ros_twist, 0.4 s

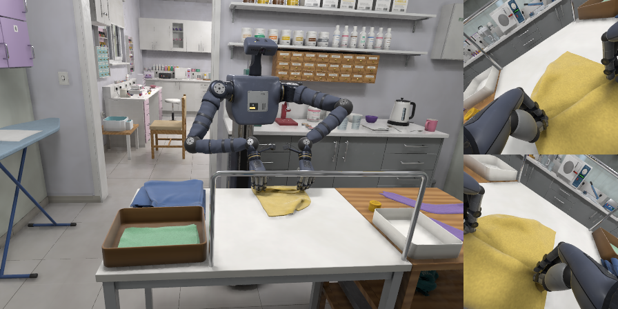R 478 -89 33, 4 14 -99, 99 -14 2, 0, tips 16 39 125, 21 53 126, 3 49 127, -13 47 122, -28 49 109. L 514 90 34, -1 -14 -99, -98 20 -2, 0, tips 16 -39 122, 20 -47 124, 4 -48 126, -13 -47 121, -28 -49 109. Base. Camera 1665 -623 614, -91 28 -31, 28 96 4

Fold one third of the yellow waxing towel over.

right_twist: {linear: {x: -0.009, y: 0.002, z: -0.003}, angular: {x: 0.00, y: 0.00, z: 0.00}}
right_gripper: {position: 0.000}
right_thumb: {thumb_x: 0.000, thumb_y: 0.000, thumb_z: 0.000}
right_index: {index_x: 0.000, index_y: 0.000, index_z: 0.000}
right_middle: {middle_x: 0.000, middle_y: 0.000, middle_z: 0.000}
right_ring: {ring_x: 0.000, ring_y: 0.000, ring_z: 0.000}
right_little: {little_x: 0.000, little_y: 0.000, little_z: 0.000}
left_twist: {linear: {x: -0.007, y: 0.001, z: -0.006}, angular: {x: 0.00, y: 0.01, z: 0.00}}
left_gripper: {position: 0.000}
left_thumb: {thumb_x: 0.000, thumb_y: 0.000, thumb_z: 0.000}
left_index: {index_x: 0.000, index_y: 0.000, index_z: 0.000}
left_middle: {middle_x: 0.000, middle_y: 0.000, middle_z: 0.000}
left_ring: {ring_x: 0.000, ring_y: 0.000, ring_z: 0.000}
left_little: {little_x: 0.000, little_y: 0.000, little_z: 0.000}
cmd_vel: {linear: {x: 0.000, y: 0.000}, angular: {z: 0.000}}
